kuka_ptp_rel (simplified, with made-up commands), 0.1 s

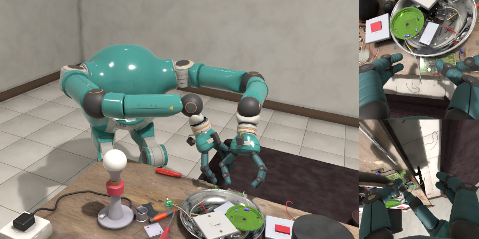R joints 139 29 -74 64 81 -68 -53, 712 146 42, 35 36 -87, -53 84 13, 70, tips 0 -44 146, 12 43 147, -12 43 147. L joints 132 68 -77 79 -92 56 -98, 799 168 53, 54 -31 -79, -71 -67 -22, 64, tips 0 41 140, 12 -40 141, -12 -40 141. Torso joints 88. Camera 1538 -358 663, -83 35 -42, 36 93 6

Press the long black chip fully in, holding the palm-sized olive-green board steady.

R: PTP_REL {A1 -0.01, A2 0.27, A3 -0.46, A4 0.11, A5 0.43, A6 0.60, A7 -0.04}
R: GRIP(70.1)
